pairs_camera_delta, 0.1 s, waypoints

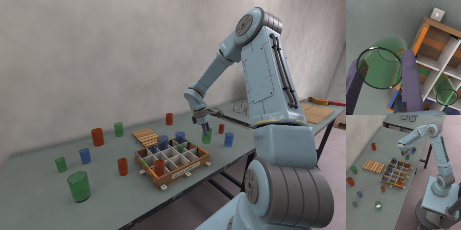R 160 84 740, 31 92 22, -36 33 -87, 44. Base. Camera 476, 1 -94 -35

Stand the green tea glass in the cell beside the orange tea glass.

position x=-80 y=-5 z=-45 rotation rx=-0.2 ry=-0.8 rz=-0.4 grip=-10 | base forward=+0 left=+0 turn_left=+0.0
